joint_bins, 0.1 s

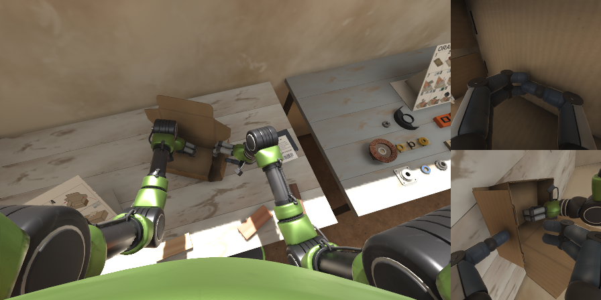R joints -20 -4 108 10 -97 -55, 443 29 135, 19 77 -61, 14 59 79, 48, tips 0 -33 130, 12 32 131, -12 32 131. L joints 0 7 79 -7 -78 -100, 513 161 4, -1 -53 -85, 22 82 -52, 0, tips 0 2 127, 12 -5 130, -12 -4 130. Torso joints 737. Base. Camera 91 0 902, 44 1 -90, 2 -100 0

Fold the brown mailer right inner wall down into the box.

123 130 126 131 133 134 97 128 128 128 128 128 128 128 128 128 128 128 128 128 128 128 0 128 128 128 128 128 128 128 128 128 128 128 128 128
